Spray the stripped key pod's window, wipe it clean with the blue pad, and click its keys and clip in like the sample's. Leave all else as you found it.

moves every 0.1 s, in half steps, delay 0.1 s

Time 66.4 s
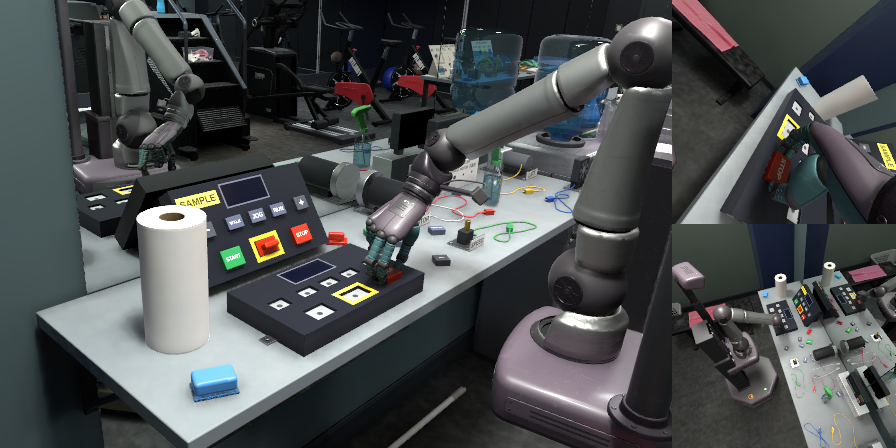C521 R527615491487598512433500426039t515519624i524573626m506573625r490542556l478542551e604516460

hold
hold
R500502500t500508499i500496499m500496499
Rt499500500i499500500m500499500
Rt500498500i500502500m500502500
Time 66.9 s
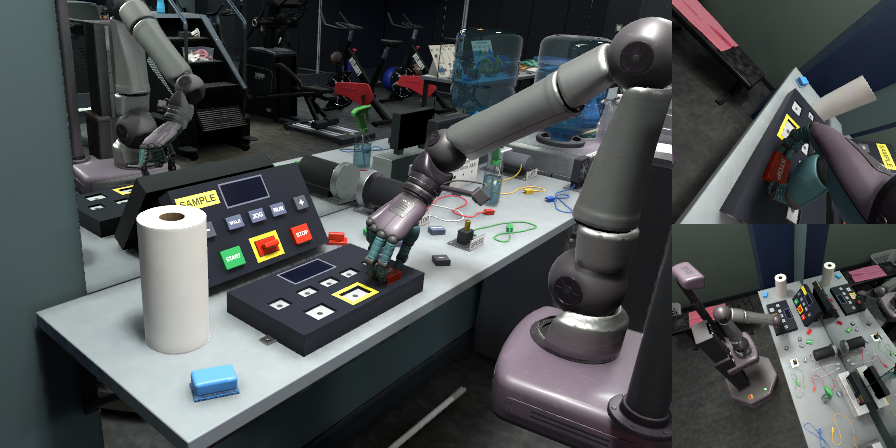C521 R527615491487598512433500426039t515518624i524573626m506573625r490542556l478542551e604516460

R502496502t500496500i500505500m500505500
R502484502t500495500i500509500m500508500r500499502l500499501
R502472504498500498500i500508500r500497503l501497503
R511468515495500488500t500499500i500504500r500499506l500499504
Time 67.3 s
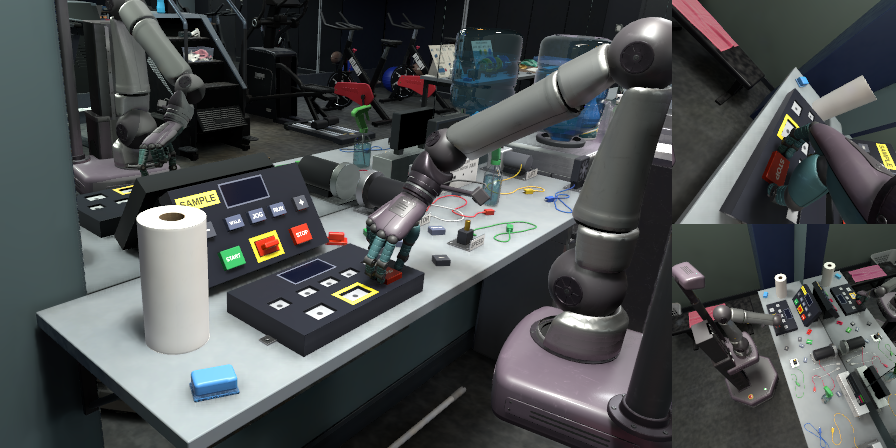C521 R527615492487598512433500426048t515514624i524577625m507577625r490542556l478542551e605516460

R520476529490500477500m500501500r500499504l500499503
R527492538490502471500i500499500r500500503l501499506
R527508538490502473500r500500502
R522522528492500481500r500500502
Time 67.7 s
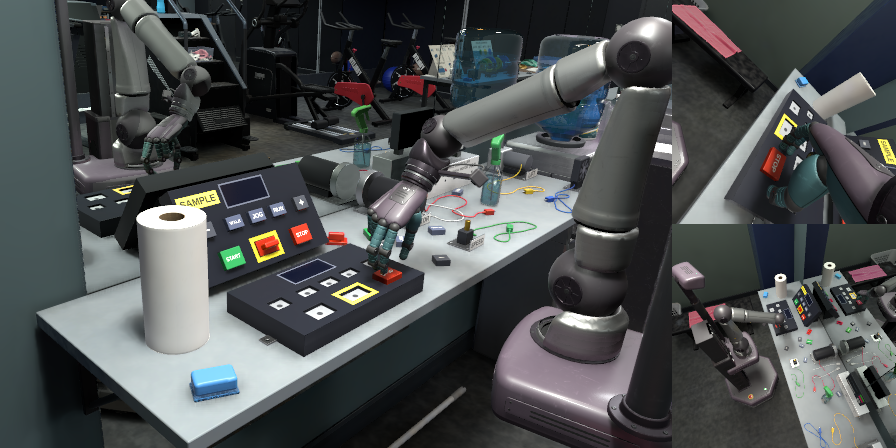C521 R529611494494599509433502426053t515513624i524581625m507581625r490540562l478540555e603516462

R513528515r500500502
R506524506r500500502
Rr500500502
Rm500499500
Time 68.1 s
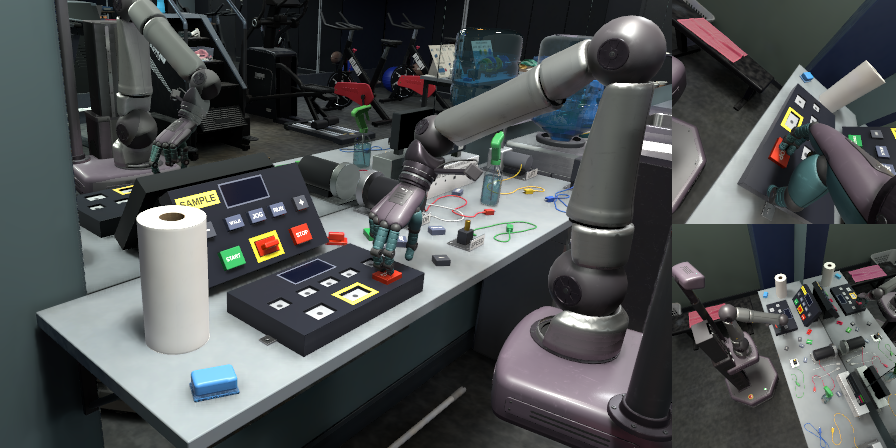C521 R532613498504600504433505426053t515513624i524581625m507581625r490540564l479539559e600516467

hold
Rm500499501
Ri500499501
R506500506504502498500t500505500i500495501m500495501
R513476511504506498500i500495500
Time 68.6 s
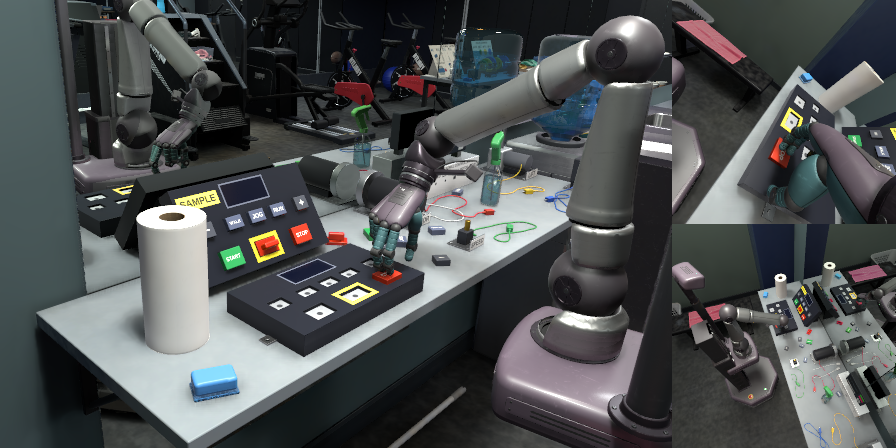C521 R532614498503600503433504426053t515513624i523581625m506581625r490540566l479539559e600516467

R529464532504518498500t500504500m500495500
R551466558502534500500i500499500
R571480583500548502500t500506499i500498500m500497499r500500499l500500499
R582494596498556504500t500501500i500499500m500498500r500501500l500501500
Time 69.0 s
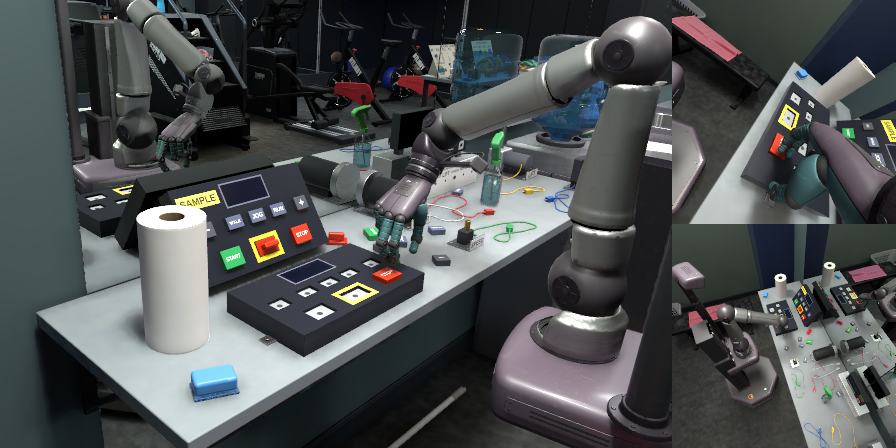C521 R535610502504600504427506431044t515518624i523576625m506576625r490540566l479539559e602516463

R584500600496558506500t500499500m500501500r500500501l500500501
R584502600496558506500m500501500r500500501l500500501
R577502590498552506500m500501500
R566504577498544504500
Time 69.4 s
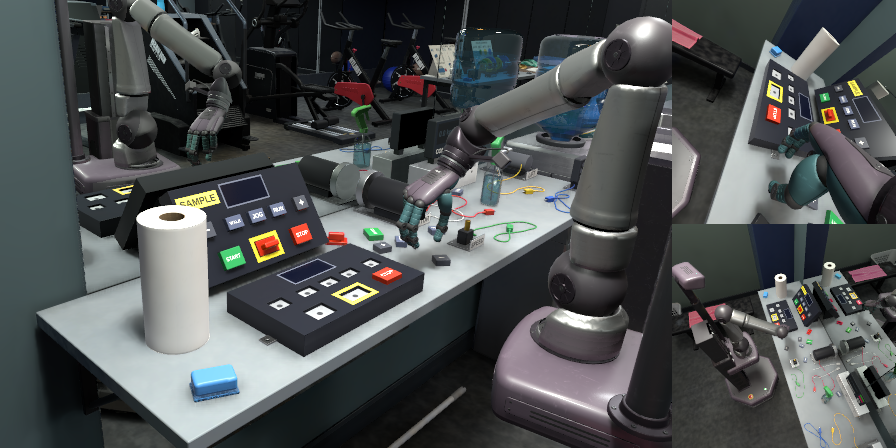C521 R548609518502600501410502457042t515518624i523575625m506576625r490540566l479539560e603516462

R551504558500534502500
R535506539500524500500
R522506524500514500500
R513508515500508500500
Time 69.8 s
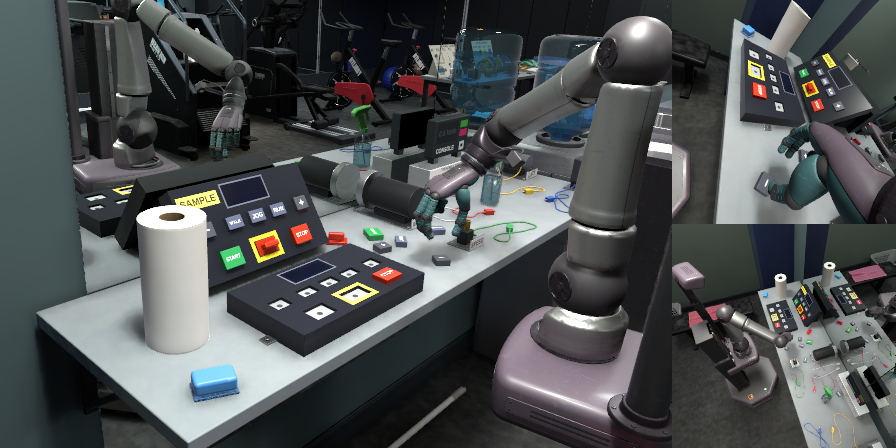C521 R557610528500600500402500478043t515518624i523575625m506576625r490540566l479539560e602516464

R509506509500506500500
R504504506
hold
hold
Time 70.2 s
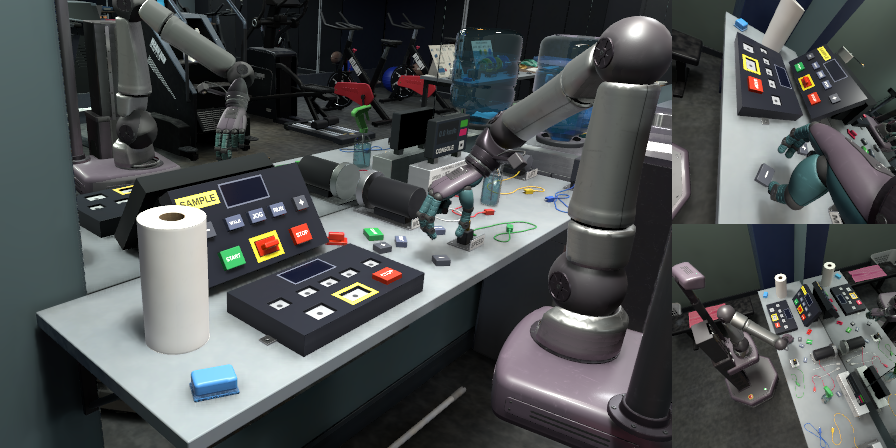C521 R559611530500600500402500482043t515518624i523575625m506576625r490540566l479539560e602516465

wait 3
R500502500
hold
hold
R500500498
hold
